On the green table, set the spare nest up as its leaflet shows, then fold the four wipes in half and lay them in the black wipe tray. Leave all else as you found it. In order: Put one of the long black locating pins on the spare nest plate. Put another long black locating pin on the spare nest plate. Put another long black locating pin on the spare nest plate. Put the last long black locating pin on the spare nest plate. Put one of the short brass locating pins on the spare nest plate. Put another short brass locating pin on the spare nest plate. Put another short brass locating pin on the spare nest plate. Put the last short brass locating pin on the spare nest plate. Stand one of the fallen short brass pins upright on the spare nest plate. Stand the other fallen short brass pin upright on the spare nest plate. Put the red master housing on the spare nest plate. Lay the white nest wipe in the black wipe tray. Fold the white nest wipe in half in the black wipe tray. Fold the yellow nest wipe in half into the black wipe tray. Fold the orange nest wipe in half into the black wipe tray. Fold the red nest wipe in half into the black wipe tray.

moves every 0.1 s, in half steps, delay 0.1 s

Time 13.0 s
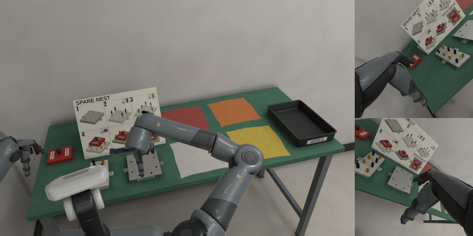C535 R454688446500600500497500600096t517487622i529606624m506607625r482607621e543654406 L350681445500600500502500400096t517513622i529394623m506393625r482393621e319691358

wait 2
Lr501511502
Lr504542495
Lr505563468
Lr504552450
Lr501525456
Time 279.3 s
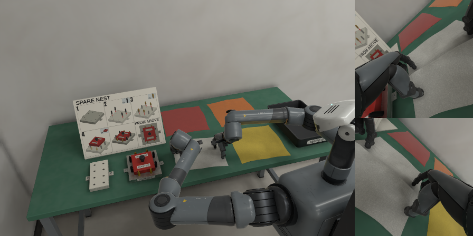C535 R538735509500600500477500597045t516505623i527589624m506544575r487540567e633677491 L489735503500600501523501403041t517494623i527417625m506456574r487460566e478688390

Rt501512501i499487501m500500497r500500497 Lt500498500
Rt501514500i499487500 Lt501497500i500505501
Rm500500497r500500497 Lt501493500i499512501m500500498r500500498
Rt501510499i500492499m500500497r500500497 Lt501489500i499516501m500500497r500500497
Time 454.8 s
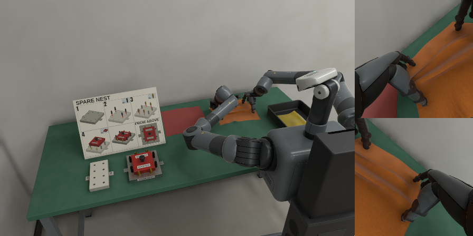C535 R594736608500600500475500597066t518491622i529604623m506544575r487541566e667660532 L547735596500600502525502403067t517513622i528404626m506456575r487459566e507699493

Ri500499500
Ri500497500
Ri500496501
R500502500i500495501
Ri499494502
Ri499493502
Ri499493502
Ri499492502
Rt499498500i499492502
Rt499496500
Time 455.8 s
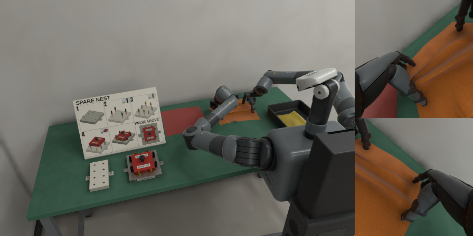C535 R594735608499600501475499597063t518492622i528599625m506544575r487541566e667659532 L547735596500600502525502403067t517513622i528404626m506456575r487459566e507699493

Ri499493501
hold
Rt500499500
hold
hold
Ri500494501
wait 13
R502504499 L499502498496500500500
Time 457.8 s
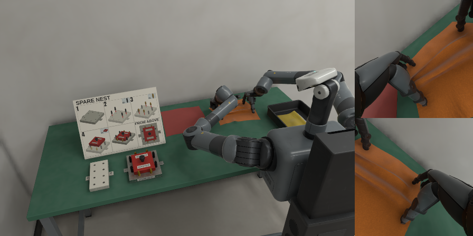C535 R594735608499600501475499597066t517487622i528595626m506544575r487541566e667659532 L547735596500600502525502403067t517513622i528405626m506456575r487459566e507699493

R502502499495500498500 L500502500493500499500
R502500499492500497500 L500500500492500497500
R501500502490500496500 L500500500490500498500
R501498502488500497500 L499500503486500497500
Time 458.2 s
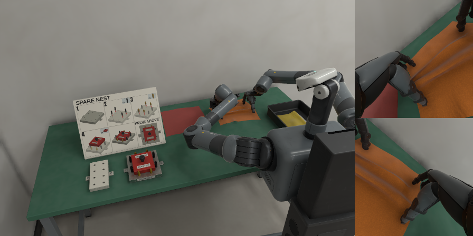C535 R594735608501600497475503597066t517487622i528594626m506544575r487541566e666660532 L547735596501600497525497403066t517513622i528405626m506456575r487459566e508698494

R501498502486500497500 L499498503486500497500
R501498502488500497500 L499498503486500497500
R499498503488500497500 L499500503488500497500
R499500503490500496500 L500500504490500498500
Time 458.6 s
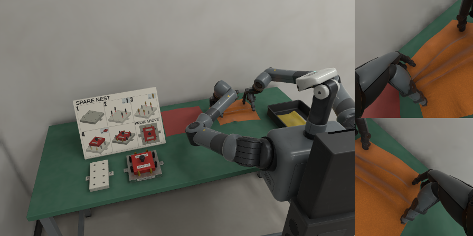C535 R594733608502599489475511596065t517487622i528593626m506544575r487541566e664662532 L547734597503599489525489404066t517513622i528406626m506456575r487459566e510696497

Ri500497501 L498502505493500499500
R501502502 L499504507
R499502503497500499500 L497504508i500503501
R500504504i500498500 L498504510
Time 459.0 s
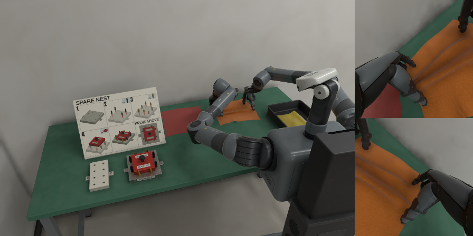C535 R594733609504599486475514596065t517487622i528593627m506544575r487541566e662664533 L547733598504599486525486404064t517513622i528409626m506456575r487459566e512695499

R500504504i500500499 L497504512
R500504504i500502500 L497504512i500497500
R500504506i500502500 L495506515i501494499
R499504507i500503500 L495506515i501491499
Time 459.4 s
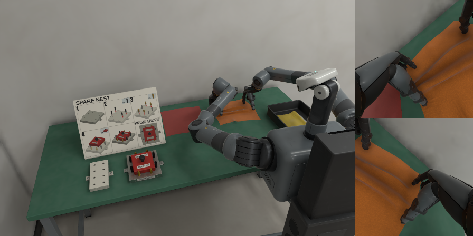C535 R593733609504599485475515596064t517487622i528591627m506544575r487541566e661664533 L546733600504599486524485404062t517513622i527414628m506456575r487459566e514695500

R499504507i501504499 L494506516i501490498
R499504507i501506499 L494506516i501489498
R499504507i501507498 L496506517i501489498
R499504507i501507498 L496504517i501490498
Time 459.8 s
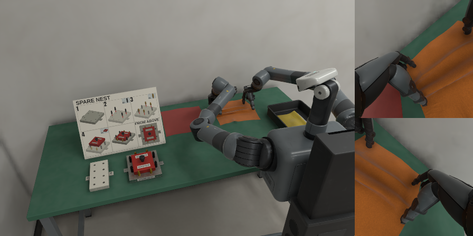C535 R593733610504599485475515596065t517487622i528592627m506544575r487541566e660665533 L545733602504599486524485404065t517513622i528409627m506456575r487459566e515694502

R499504507i501506498 L495504515i501491498
R499504507 L497504512
L496504510
R500502504i500503500 L498504510
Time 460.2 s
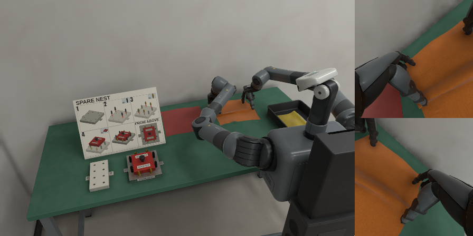C535 R593733611504599485475515596067t517487622i528596625m506544575r487541566e659666533 L545733605504599486524485404068t517513622i528401625m506456575r487459566e518693503

R500502504i500502500 L498504510i500498499
R498502505 L497504508
Ri500500501 Li500498499
Li500498500
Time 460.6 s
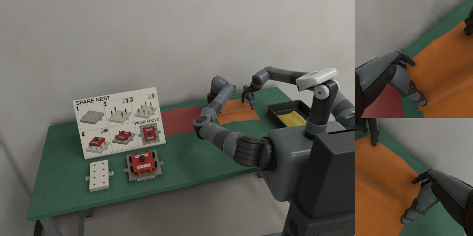C535 R593733612504599485475515596067t517487622i528596626m506544575r487541566e659666533 L545733606504599486524485404067t517513622i528403625m506456575r487459566e519693504

Ri500501500
Li500499500
Ri501504498 Li500499500
Ri501507498 Li500499500
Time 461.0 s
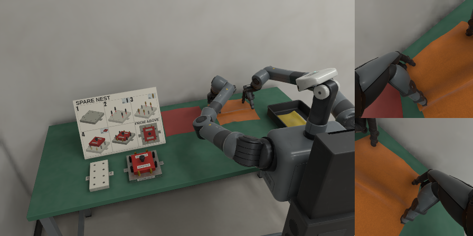C535 R593733612504599485475515596066t517487622i528594627m506544575r487541566e659666533 L545733606504599486524485404067t517513622i528404626m506456575r487459566e519693504

Ri501509497 Li500499500
Ri501511496 Li500500501
Rt500502501i501505499 Lt500491502i500504501
R501502502t499504502 L499502503t500490503i500502500m500500499
R501498502t500504501 L499500503t500485503i500507500m500500497r500500498
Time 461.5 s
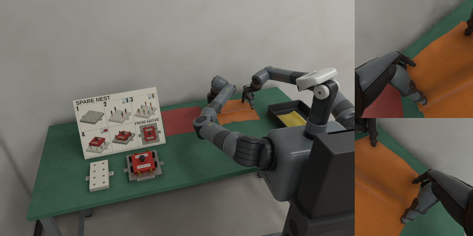C535 R593733612504599485475515596067t517488622i528598626m506544575r487541566e659666533 L545733606504599486524486404062t517509623i528405627m506456575r487459566e519693504

R501492502t500502501i500501500 L498494501t500497500i500498499m500501500r500501500
R500486500t500508502i499493501m500500499r500500499 L499488498t500494500i500502500m500501500
R499482498t500502500i500500499m500500501r500499500 L499480498t500504499i501495499m500500502r500500501
R499480498503500501500t500501500m500500501 L500478496
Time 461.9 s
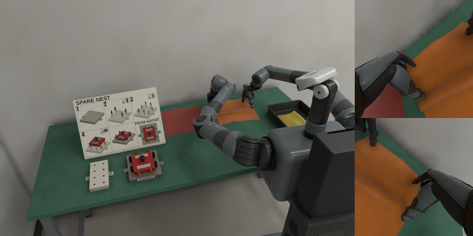C535 R593731612504599485475515596057t517495624i528592627m506544575r487540566e659665533 L544731606504599485525485404052t517500624i528406626m506457574r487460566e519692504

R500484496m500500501r500500501 L503482492503500501500
R501490493505500502500i501506498 L504488490505500502500e482500488
R502492490508500503500t500499500m500500499 L505494485507500501500e476502484
R502494490510500502500 L506496482510500502500e474506480
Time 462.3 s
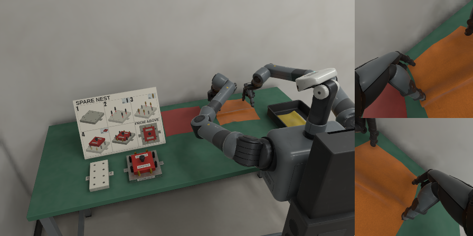C535 R593728611503599488475512596060t517493623i528595627m506544576r487540567e661663532 L545728605503599488525488404058t517504624i528403625m506456575r487460566e517691503

R502496490510500502500 L505494481510500502500
R502496488507500501500 L505494481508500503500
R502496490507500501500 L506498482507500501500
R502496490508500503500 L506496484507500501500
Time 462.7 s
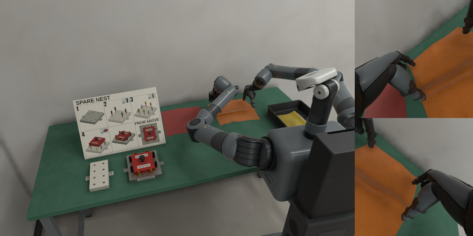C535 R593727609501600495475505597061t517493624i528596627m506544575r487540567e666659532 L546727601501600495525495403058t517504624i528403625m506456575r487460566e511693499

R503498492508500503500 L505496485507500501500
R501498493505500502500 L503496488505500502500
R500498496 L503500492503500501500
R499498498502500499500 L500500496502500499500
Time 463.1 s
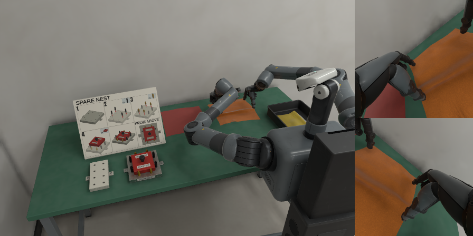C535 R594727607499600500475500597061t517493624i528596627m506544575r487540567e669656531 L547727598500600500525500403058t517504624i528403625m506456575r487460566e508694496

hold
hold
hold
R500502500
R500504500 L502502499
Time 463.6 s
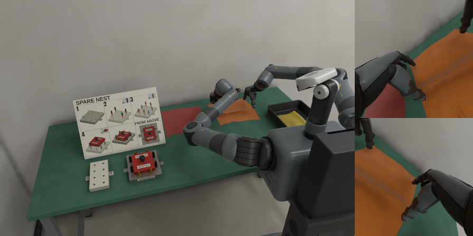C535 R594726607500600501475499597061t517493624i528596627m506544575r487540567e669655531 L547727598500600501525500403058t517504624i528403625m506456575r487460566e508695495

R499506498 L500506500
R500508500 L500510500
R500510500 L500512500
R500512500 L500514500
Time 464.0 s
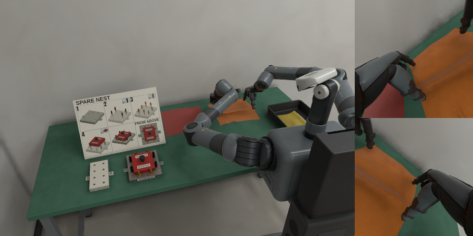C535 R594728607500600501475499597061t517493624i528596627m506544575r487540567e668656531 L547728598500600500525500403058t517504624i528403625m506456575r487460566e508695495

R500514500 L499514498
R500512500 L501514497
R500512500 L502514499
R500514500503500501500 L502514499
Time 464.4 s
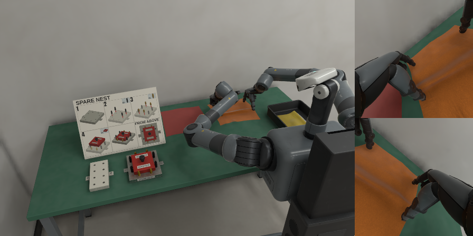C535 R594731607500600501475499597061t517493624i528596626m506544575r487540567e668657531 L547731597500600500525500403058t517504624i528403625m506456575r487460566e508697495

R500514500 L500514500
R500512500 L500512500
R500512500 L499512498
R500510500 L499510498
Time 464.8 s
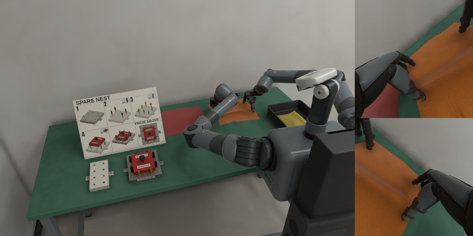C535 R594734608499600502475498597061t517493624i528596626m506544575r487540567e668658531 L547734598500600500525500403058t517504624i528403625m506456575r487460566e508698495

R500506500 L500506500
L502504499
R500502500t500502501 Lt500497500i500502500m500500499
Rt500506501i500499500m500500499r500500499 Lt500493501i500507501m500500497r500500498
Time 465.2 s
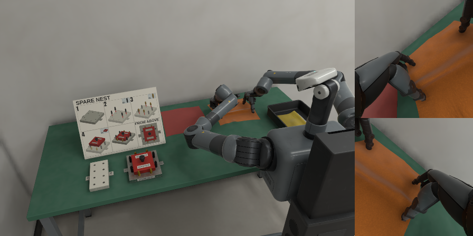C535 R594735608499600502475498597061t517492623i528596626m506544575r487540567e668659532 L547735597500600501525501403058t517504624i528403625m506456575r487460566e508699494

Rt500511502i500495501m500500497r500500497 Lt500489501i499511501r500500497
Rt500512502i500494501 Lt500491501i499508501m500500497
Rt500508501i500498500m500500497r500500497 Lt500496500i500504500m500500497r500500497
R501504502i500502500m500500497r500500497 Lt500498500i500503500m500500497r500500497
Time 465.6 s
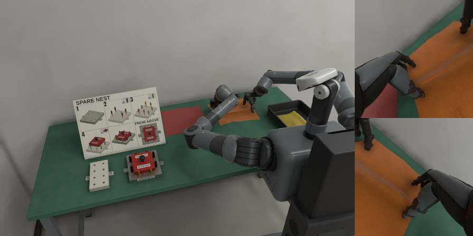C535 R594735607499600502475498597052t516498625i527590628m506544572r487540565e667659532 L547735597500600501525501403048t517497625i528410626m506456572r487460564e508699494

Rt501502500m500500497r500500497 Lt500498500m500500497
Rm500500497r500500497 Lt500496500i500504500m500500497r500500497
Rt500501500m500500497r500500497 Lm500500497
Rm500500497 Lm500500497r500499498
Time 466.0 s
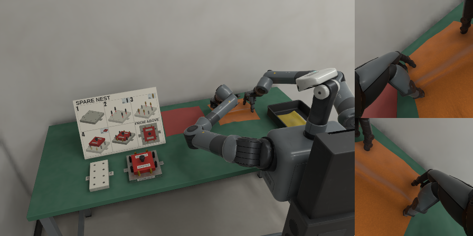C535 R594735607499600502475498597049t517502625i527590628m506544569r487540561e668659532 L547735597500600501525501403047t517497624i527410626m506456568r487460561e508699494

Rm500500497r500501498 Lt501496500i500504500m500499498
Ri500503499 Lr500499499
Rm500501499r500501499 Lt501496500i500504500r500499499
Rr500501499 Lt501495500i500504500
Lt500495500i500504500
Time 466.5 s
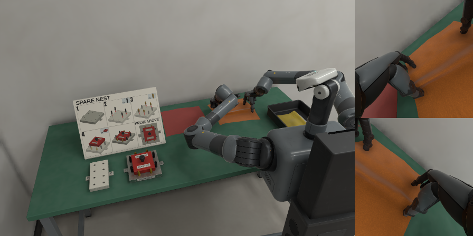C535 R594735608499600502475498597049t517502625i527589628m506544565r487542558e668659532 L547735597500600501525501403045t517495624i527413625m506455565r487458558e508699494

Li500505500
Lt500495500
Lt500495500i499505500
hold
Lt501495500i500505500
Lt501495500
Li500505500
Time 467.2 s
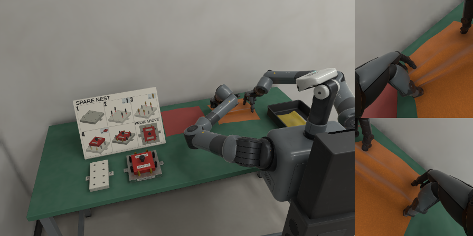C535 R594735608499600502475498597049t517502625i527589628m506545565r487542557e668659532 L547735597500600501525501403039t517491624i527416625m506455565r487458558e508699494

Lt500495500
Lt500494499i499505499
Li499505499
Lt500494499i499506499
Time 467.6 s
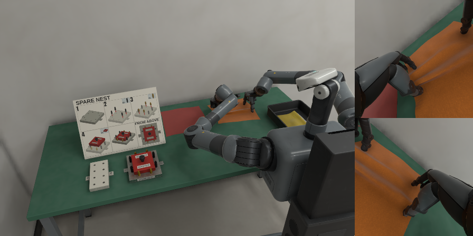C535 R594735608499600502475498597049t517501625i527589628m506545565r487542557e668659532 L547735597500600501525501403035t517488624i527419625m506455565r487458558e508699494

Lt500494500i499506500
Lt500494500
hold
Lm500501501r500500501
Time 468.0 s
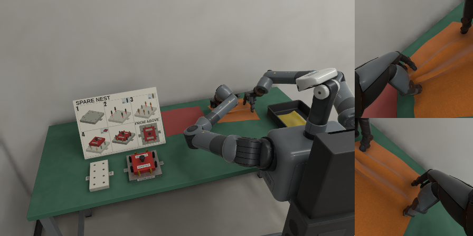C535 R594735608499600502475498597049t517501625i527589628m506545565r487542557e668659532 L547735597500600501525501403028t517483623i526423625m506455565r487458558e508699494

Lm500501502r500501502
Lt500499500m500501503r500501503
Lm500500503r500501503
Rt501500500 Lt500500501i500502500m500500503r500501503
